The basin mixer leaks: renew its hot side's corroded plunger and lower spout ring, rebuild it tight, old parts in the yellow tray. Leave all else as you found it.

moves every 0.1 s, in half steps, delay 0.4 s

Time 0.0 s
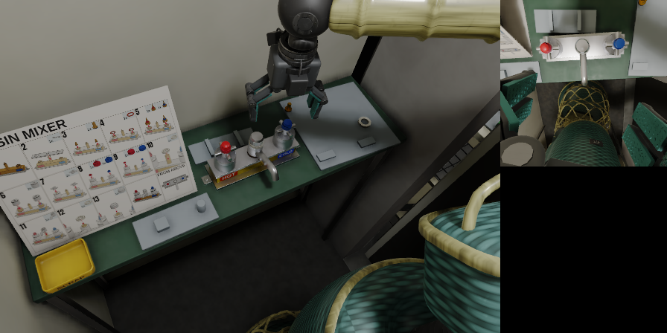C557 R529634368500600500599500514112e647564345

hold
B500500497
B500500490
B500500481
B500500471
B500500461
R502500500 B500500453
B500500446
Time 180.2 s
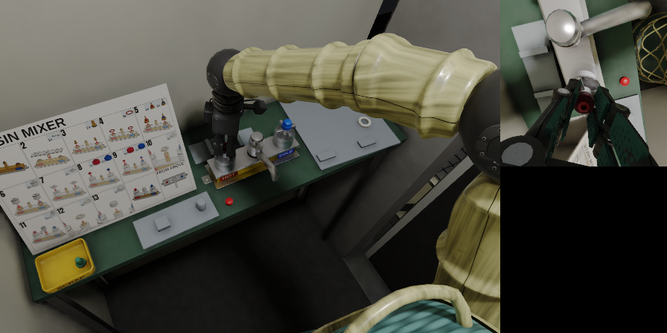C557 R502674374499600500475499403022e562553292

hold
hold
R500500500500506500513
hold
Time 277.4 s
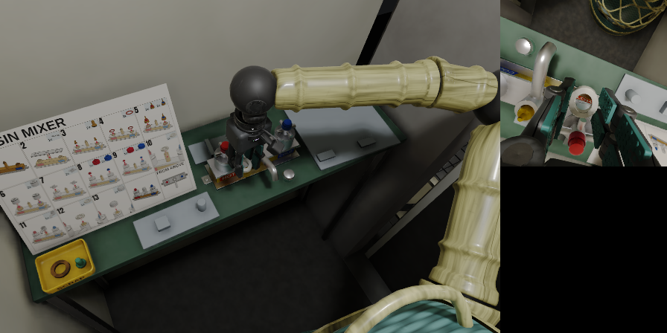C557 R514669365500600500416500446033e634613365

R517530545500504500500
R507534520
R500534504503502499500
R498520499
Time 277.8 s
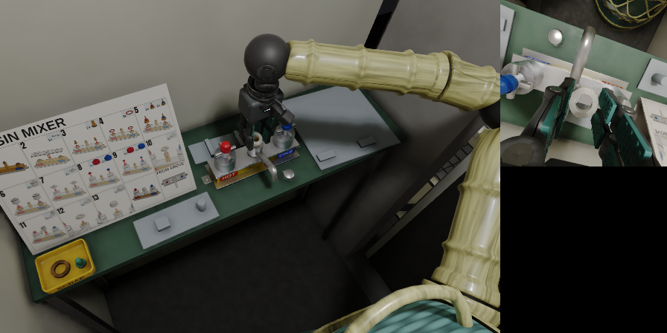C557 R520668380500600500413500451033e638616365

hold
hold
R500508500
R500518500
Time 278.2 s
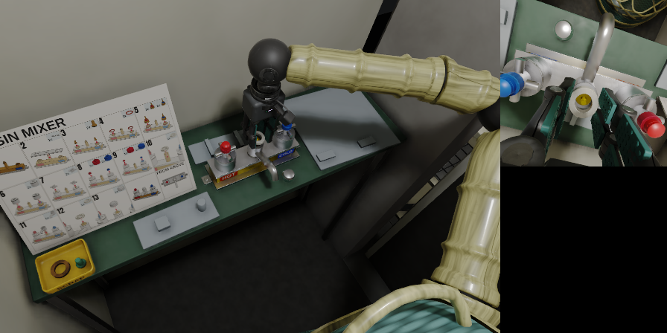C557 R521675384500600500412500452033e640619366

R500520500
R499514497
R499508497
hold
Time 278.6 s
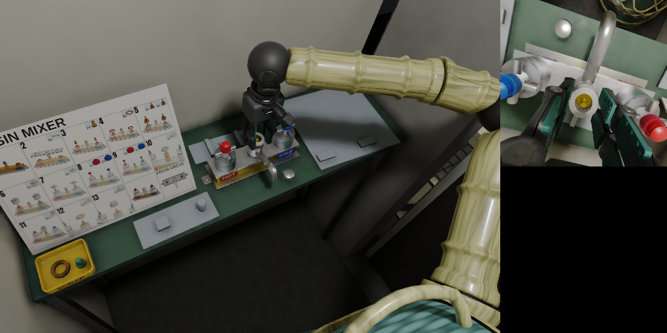C557 R521677385500600500412500453033e640620367

hold
hold
hold
hold
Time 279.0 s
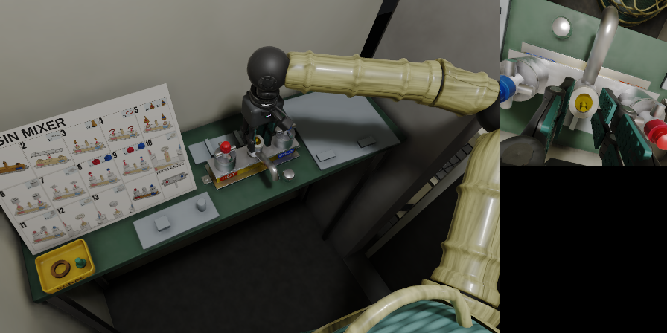C557 R521679384500600501412500453033e640620367

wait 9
R501502498
R501500498498500499511e500508504
R501500498
R500502500
hold
R498496499
R500482500
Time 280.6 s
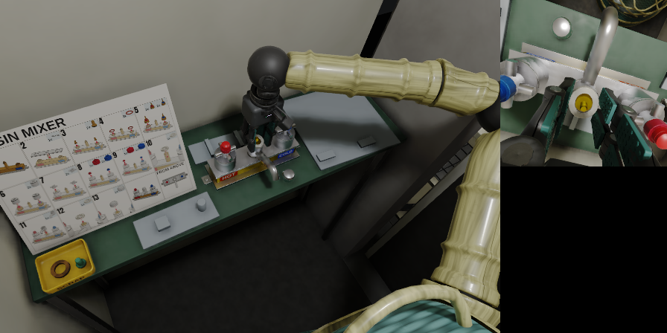C557 R521678384500600500412500453038e640621367

R501466498
R508460495
R523462490
R549464478e549496478
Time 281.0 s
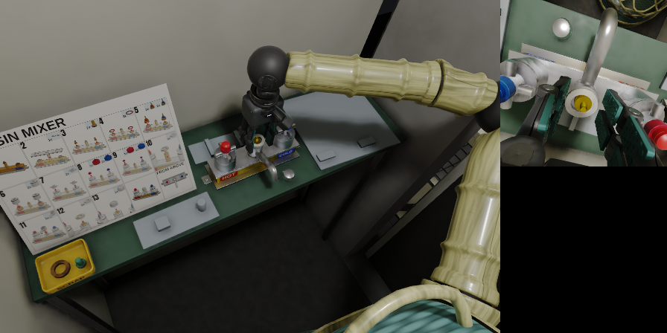C557 R521678384500600500412500453045e640621367

R570468467e569504471
R570482467e567508470
R558500473e557512475
R543528478e544520485
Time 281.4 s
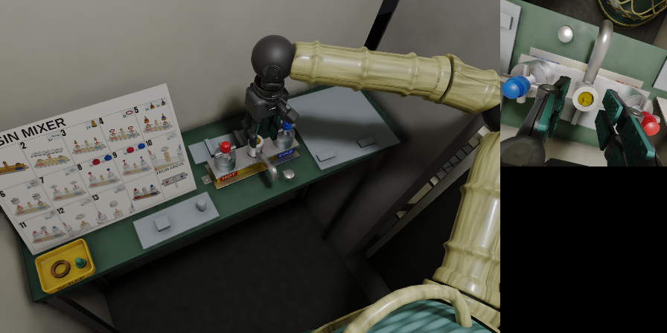C557 R524671383500600500412500453045e642618365

R534550483e537528493
R526564488e529532498
R518572492e521532502
R511576494e513530505
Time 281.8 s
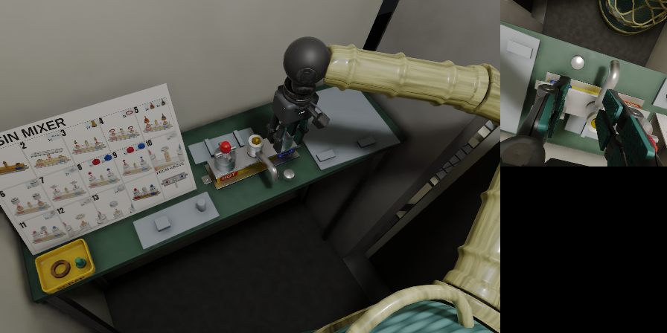C557 R538667377500600500412500453045e657619358

R506572496e507530509
R501560498
R501548498
R501526498
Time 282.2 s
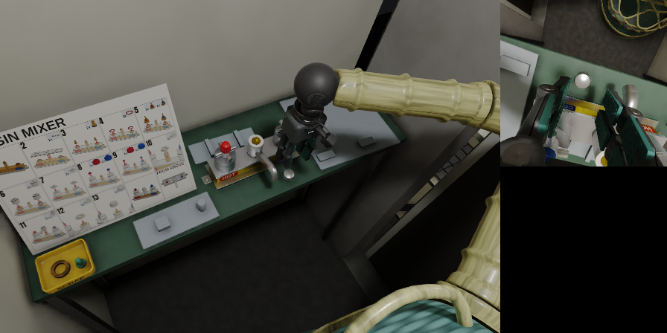C557 R545682374500600500412500453045e664628358

hold
R498498499
hold
hold
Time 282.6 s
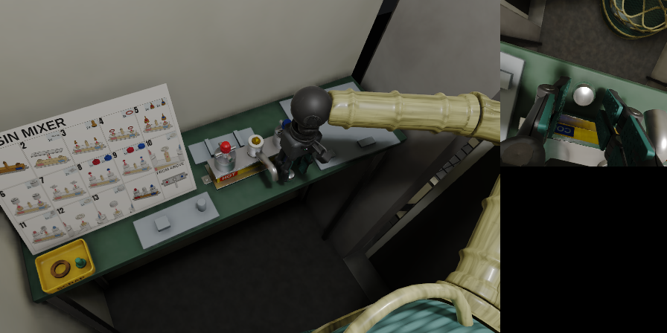C557 R545694373500600500412500453045e664631359

hold
R500512500
R500524500
R500530500
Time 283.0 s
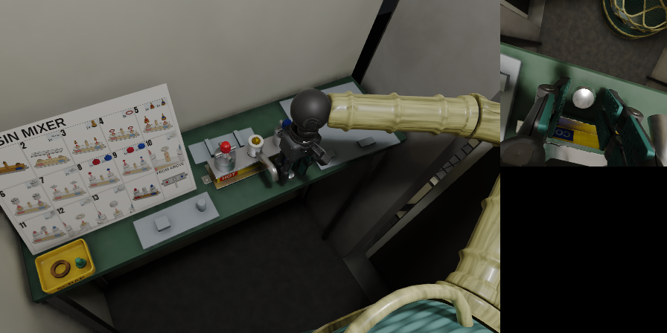C557 R545695373500600500412500453045e665632359

R500526500
R499514497
R499504497
hold
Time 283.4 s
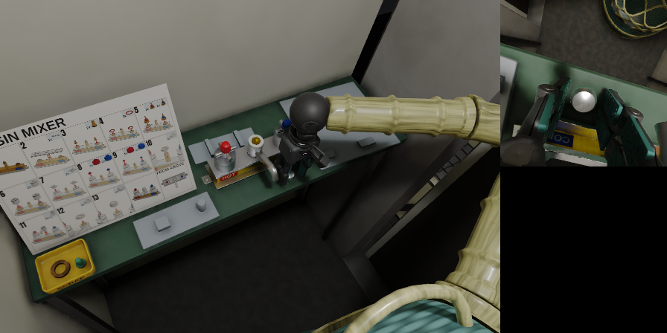C557 R545699374500600500412500453045e664633360

R500500500500500500477
hold
hold
hold
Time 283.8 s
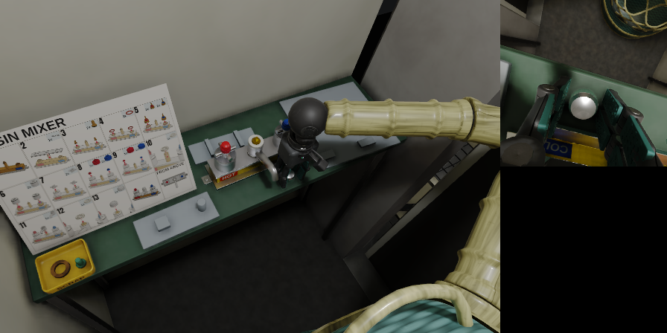C557 R545701373500600500412500453045e664633360

hold
hold
R498492499e502504501
R497480501500498500500
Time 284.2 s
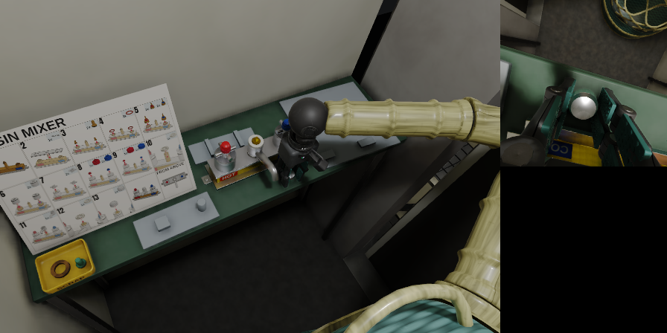C557 R545701373500600500412500453032e664634360

R497450501500494500500
R496422500500492500500
R490406503500490500500e490466492
R485402507500488500500e482466495
R474410512501488498500e471464502
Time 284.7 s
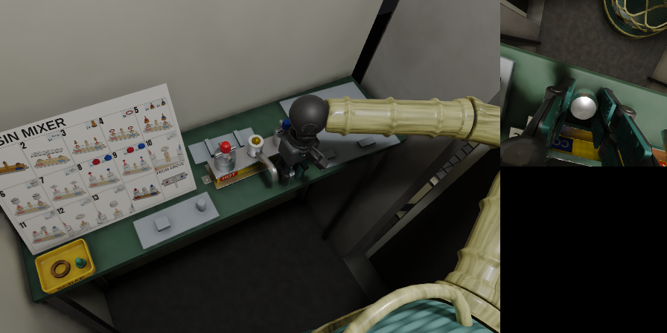C557 R545698374500600500413500452032e665634360

R464422516501490498500
R452448520500492500500
R443474525500492500500
R432496532500490500500
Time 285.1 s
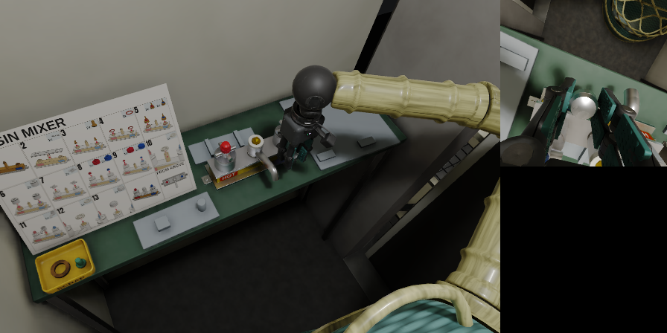C557 R543678375500600500417500445032e663626358

R425510533502490501500e430500533
R442518523502494501500
R470520512502496501500
R492512505501498503500
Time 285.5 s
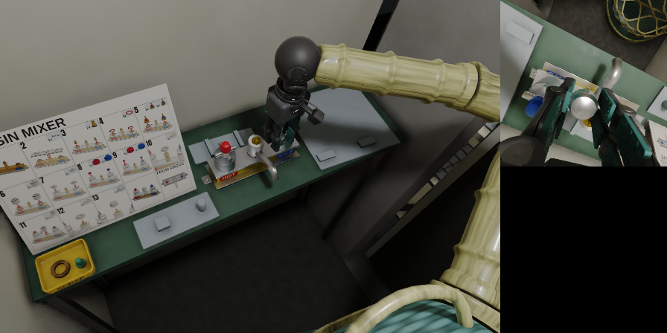C557 R530668381501600499422500438032e648619363

R497504501
hold
hold
R501508498
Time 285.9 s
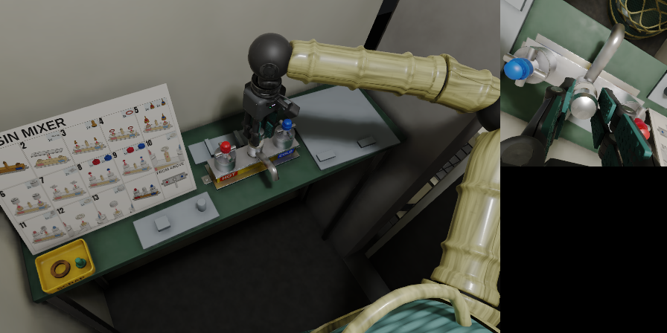C557 R521671384500600500424500435032e640619366

R501518498
R500518500
R500512500
R501506498
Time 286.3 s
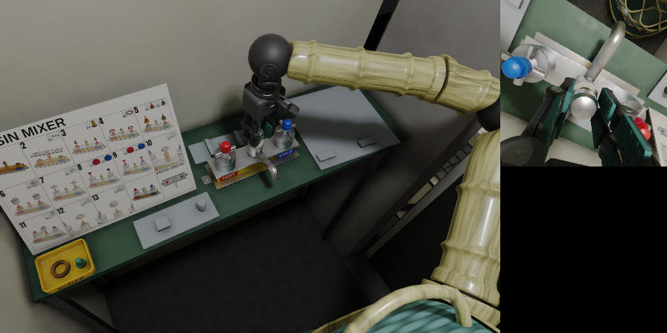C557 R521672384500600500424500435032e640620367

R498504499
hold
hold
R500504500500544500500e500492496
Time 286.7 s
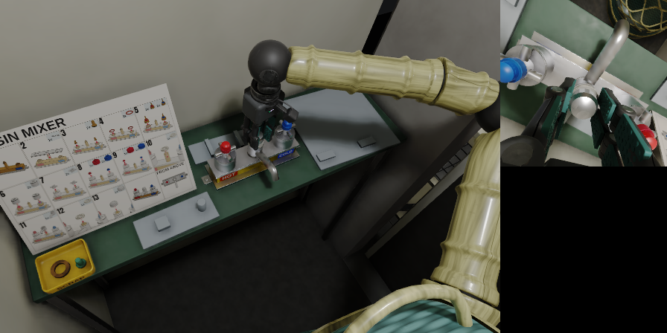C557 R521675384500600500424500435032e640621367

R500504500500588500500
R500504500500600500500e497470486
R500504500500602500500
R500504500500606500500e495468485
R500504500500608500500
R500504500498608499500e493464480
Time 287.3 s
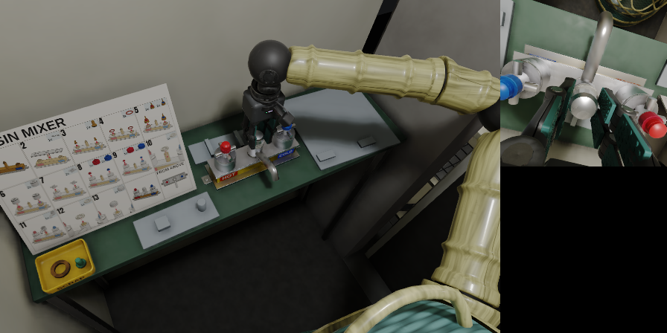C557 R521675384500600500404500472032e640616365

R500504500498608499500
R500504500500608500500e491462477
R503504499500610500500
R503504499498610499500e488458476
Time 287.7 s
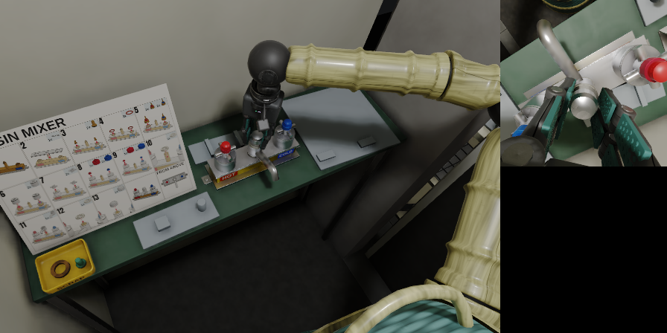C557 R521675384500600500413500550032e639608361

R503504499498610499500
R503504499498606499500e483456472
R503504499498608499500e481458471
R501504498498608499500
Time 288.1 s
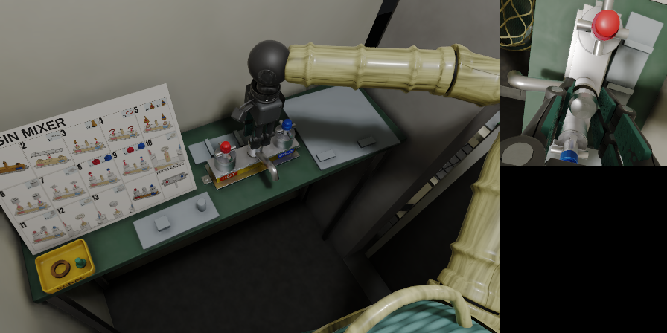C557 R521675384499600500478500598032e637599355

R501504496498608499500e472452466
R501504496498610499500
R501504496498608499500e467452462
R501504496497608501500
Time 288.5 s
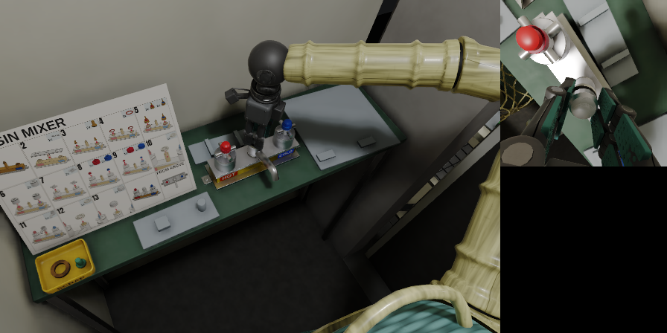C557 R521675385500600501557500582032e632588348

R501504496497608501500e460450455
R501504496498608499500
R501504496500608500500e449450448
R501506496500610500500
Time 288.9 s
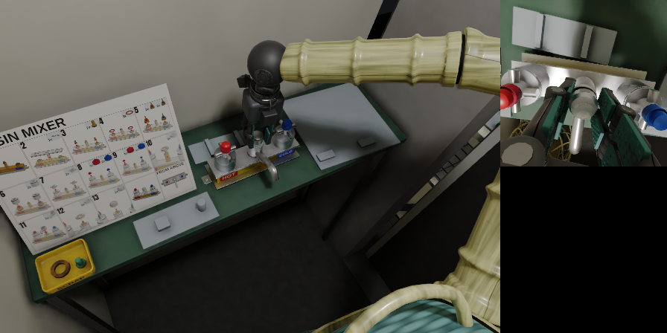C557 R521675385500600501597500524032e627580342

R501506496500608500500e438454444
R499506497500610500500
R499506497500608500500e425460439
R499506497501608498500
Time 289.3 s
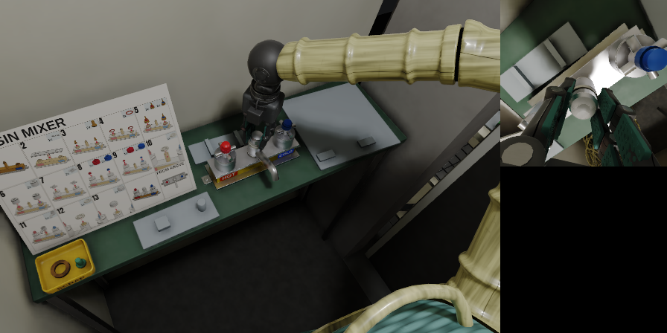C557 R521675385500600500578500437032e614566328

R499506497501606498500e416470440
R501504498501572498500
R500504500500528500500
hold
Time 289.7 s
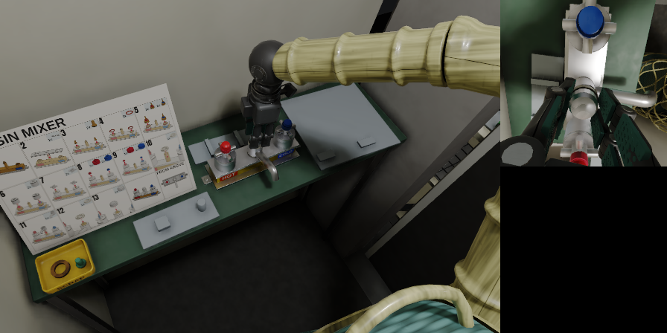C557 R521675384499600500506500400032e598557315

hold
R500502500500496500510
R500500500500486500500
R498498499500450500500
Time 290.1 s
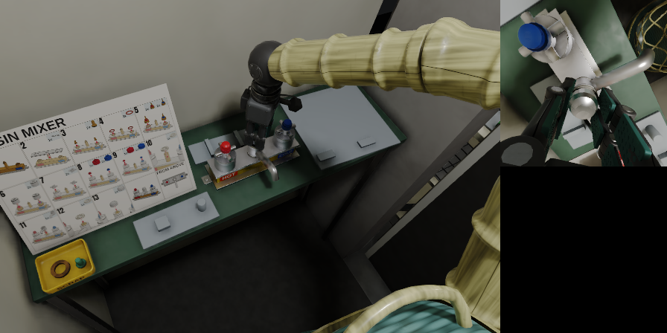C557 R521676384500600500464500407032e591555310

R499498497500414500500e565524548
R500500500500398500500e577534562
R502502501500394500500e576540563
R500500500500396500500e569542561
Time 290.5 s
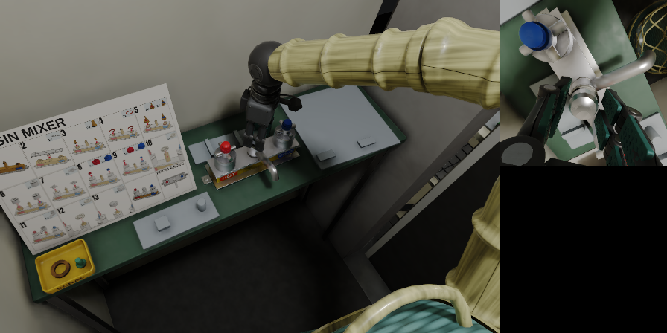C557 R521676384500600500474500403042e595556312

R498498499500396500500e563546558
R500500500500394500500e560550557
R500502500500396500500e554552555
R498500499500394500500
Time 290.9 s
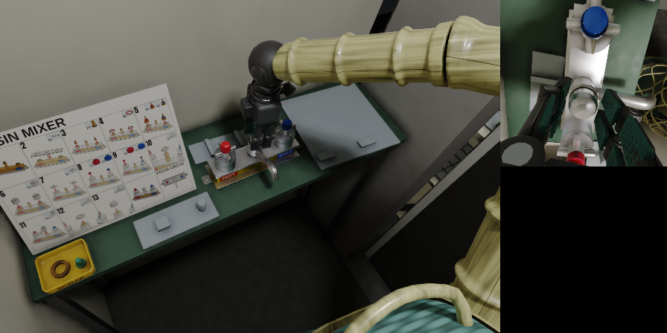C557 R521675384500600500549500413042e611564325

R498500499500396500500e543552551
R500500500500396500500
R500502500500394500500e536554546
R499500497500394500500
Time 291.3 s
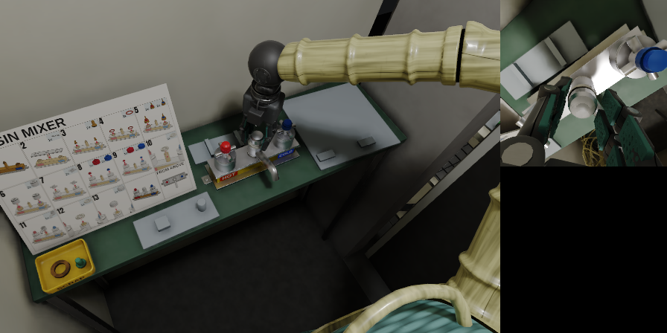C557 R521675384500600500594500466042e621572334

R498500499500394500500e526552538
R498500499500396500500
R500502500500396500500e519548535
R500500500500396500500e519550535
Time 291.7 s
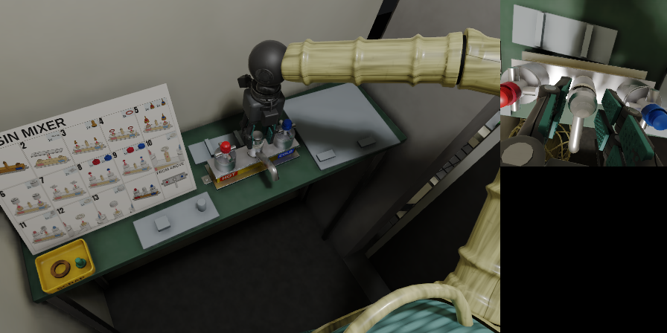C557 R521675384500600500585500553042e631586347

R500500500500396500500
R500500500500394500500e513544527
R499500497500394500500
R498502499500396500500e508542524
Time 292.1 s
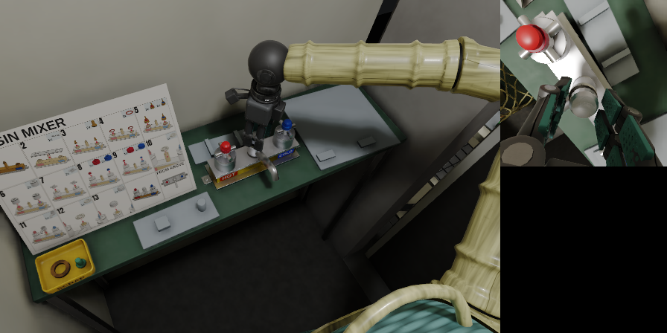C557 R521675384500600500530500596042e635595353

R498500499500396500500
R500500500500394500500e507540522
R500500500500396500500
R501502498500396500500e505538519
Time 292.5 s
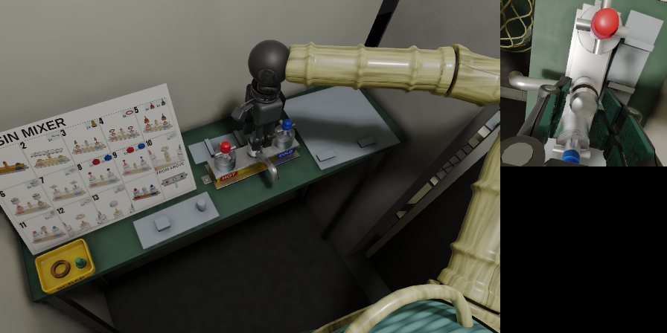C557 R521675384500600500451500587042e638604359

R498500499500396500500
R498500499500394500500e502536518
R498500499500400500480
R500502500500436500500
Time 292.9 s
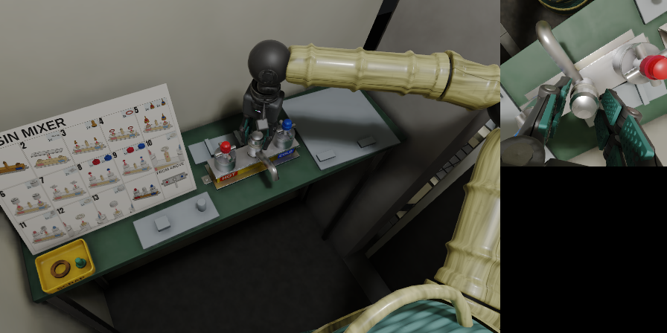C557 R521675384500600500403500525042e640613363

R500500500500480500500
R501498498500536500500e501494496
R501498498500582500500
R501498498500600500500e497470486
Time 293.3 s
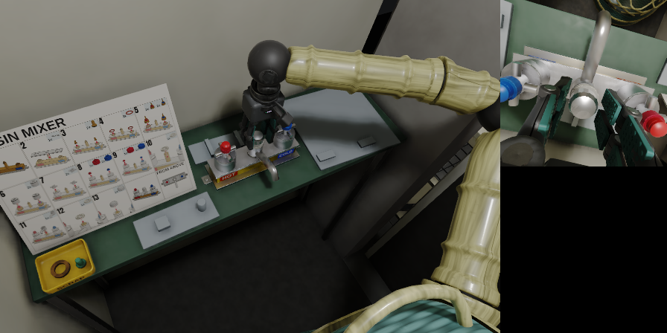C557 R521675384500600500414500449041e640620367

R501498498500604500500
R501500498500606500500e496464481
R501500498500604500500
R501500498500604500500e495464481
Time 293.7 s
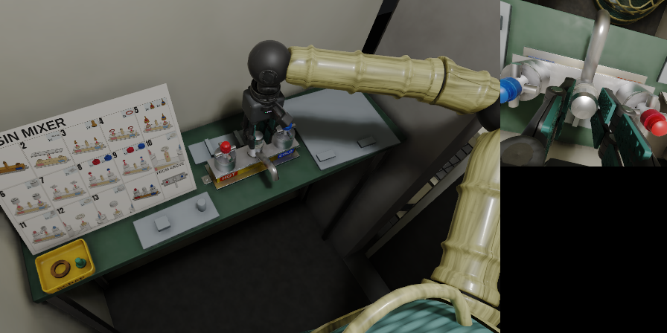C557 R521675384500600500406500467032e640618366

R501500498500604500500
R501500498500608500500e491462477
R501500498500610500500
R501500498500608500500e488458474
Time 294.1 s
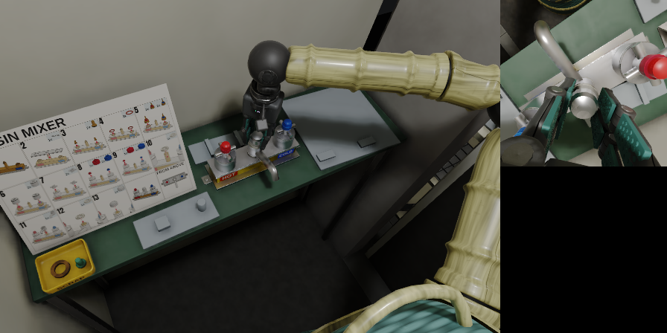C557 R521675384500600500415500552032e639609361

R501500498498610499500
R501500498498610499500e483454472
R501500498500610500500
R501500498498610499500e479452466
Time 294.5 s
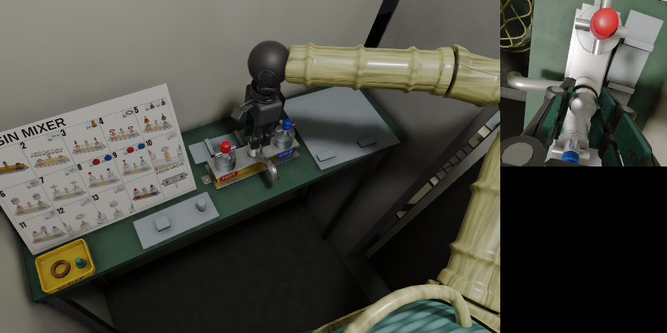C557 R521675384500600500479500598032e637600356

R501500498498610499500
R501500498498610499500e474450462
R501500498498610499500
R501500498498608499500e465448457
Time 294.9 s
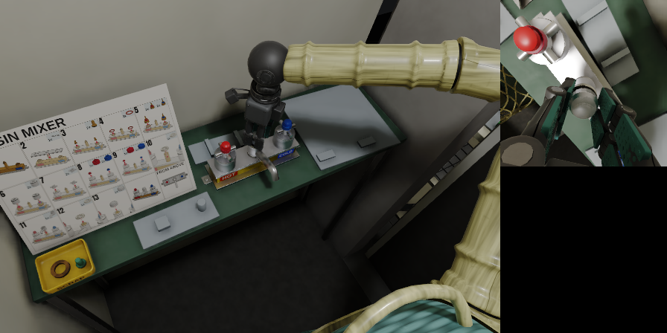C557 R521675384500600500550500587032e634592351

R501500498500610500500e463450456
R501500498500610500500
R501500498500610500500e451446445
R501500498500610500500
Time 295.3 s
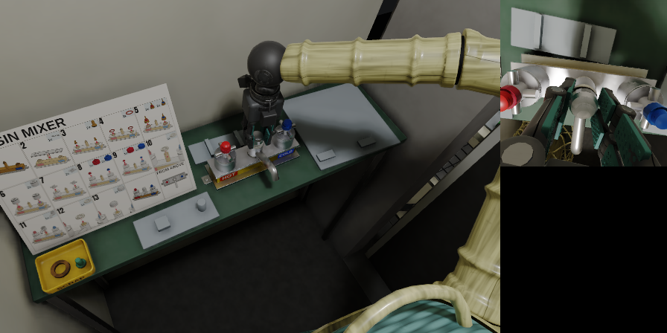C557 R521676384500600500598500522032e627581342

R501500498500610500500e439450440
R501500498500610500500
R501500498500610500500e428458436
R501500498501608498500
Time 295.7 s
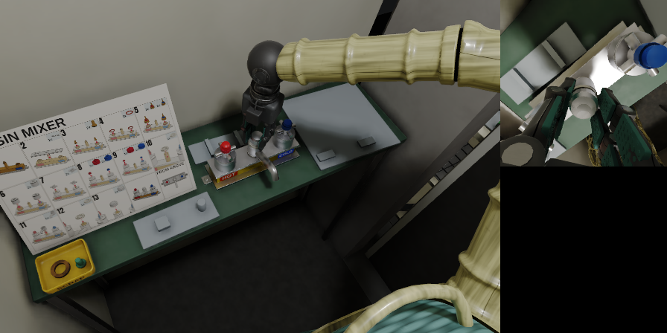C557 R521676384500600500582500442032e617570332

R501500498501610498500e415466436
R501500498501582498500
R501500498501536498500
hold
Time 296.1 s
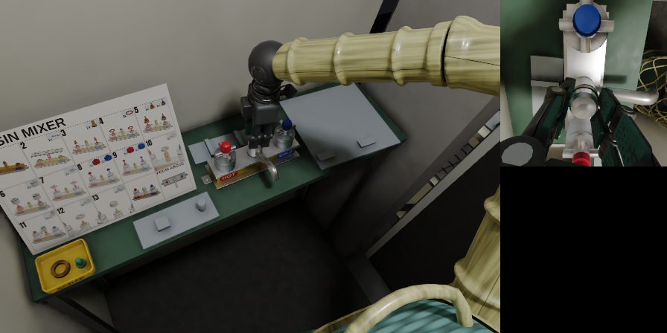C557 R521676384499600500502500400032e598558315

hold
R501500498501496498510
R501500498501484498500
R500500500501448498500e540514530
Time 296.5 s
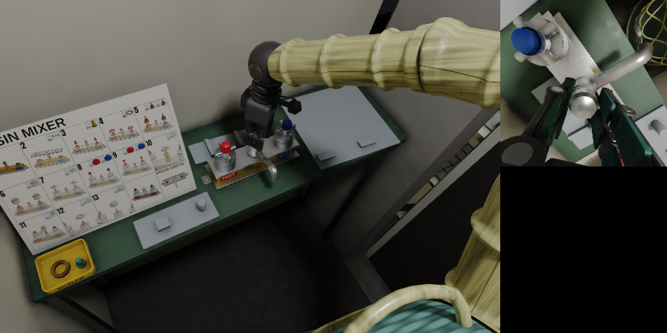C557 R521676384500600500456500410032e591555309

R500500500500412500500
R501500503500398500500e578532560
R500500500500394500500
R498500499500394500500e571544561
